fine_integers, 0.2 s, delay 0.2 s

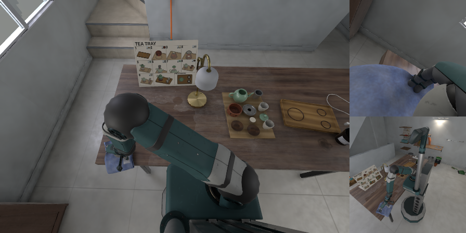R 238 484 24, 0 -2 -100, 36 93 -2, 96, tips 18 -8 122, 21 106 123, 4 106 125. Base. Head 0 60. Camera 6 172 848, 50 0 -87, 0 -100 0
23755,48441,2384,5820,30857,-341,9600,1796,-810,12216,2129,10553,12330,407,10559,12523,0,0,0,17,10465

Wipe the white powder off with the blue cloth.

21478,53767,2055,4890,31083,-506,9519,1762,-743,12225,2101,9604,12634,516,10680,12632,-3,1,4,25,10464
